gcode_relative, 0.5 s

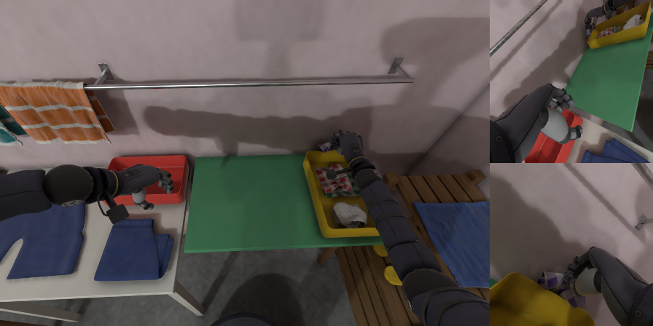R 722 -338 935, 74 4 -67, 67 3 74, 0, tips 16 44 123, 22 57 125, 4 55 124, -12 51 122, -28 53 109. L 439 229 1013, 7 -5 -100, -80 60 -9, 43, tips 15 -18 124, 21 -76 125, 4 -76 125, -13 -76 122, -28 -79 109. Base. Head 0 50. Camera 127 0 1527, 64 0 -77, 0 -100 0

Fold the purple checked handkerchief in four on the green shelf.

T1 G91 G1 X-25.1 Y-1.5 Z-12.5 A-0.1 B2.9 C-0.1 S0.0
T2 G91 G1 X0.0 Y0.0 Z0.0 A0.0 B0.0 C0.0 S43.5
